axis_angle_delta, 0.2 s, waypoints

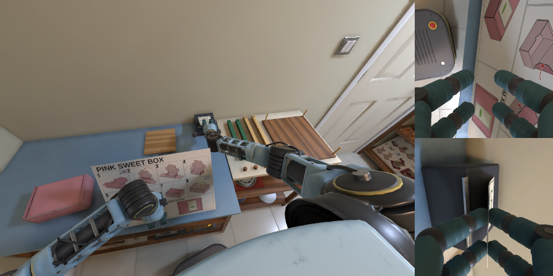R 682 -303 108, 87 -25 -43, 41 -12 90, 0, tips 19 -2 130, 19 10 130, -19 9 130, -19 -3 130. L 336 55 156, 14 -2 -99, 98 -14 14, 18, tips 19 17 131, 19 -17 131, -19 -17 131, -19 17 131. Base. Head -26 50. Camera 124 -34 746, 57 -28 -77, -44 -90 0

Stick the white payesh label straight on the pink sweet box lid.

right position: -0.5 -0.4 7.2; rotation: -0.04 -0.07 1.00 5.5; thumb: 0.0 0.8 -0.4; index: 0.0 -1.3 -0.6; middle: 0.0 -1.4 -0.7; ring: 0.0 1.5 -0.7
left position: -0.1 0.0 0.0; gripper: 1.8; index: 0.0 0.0 0.0; middle: 0.0 0.0 0.0; ring: 0.0 0.0 0.0
base: 0.0 0.0 0.0
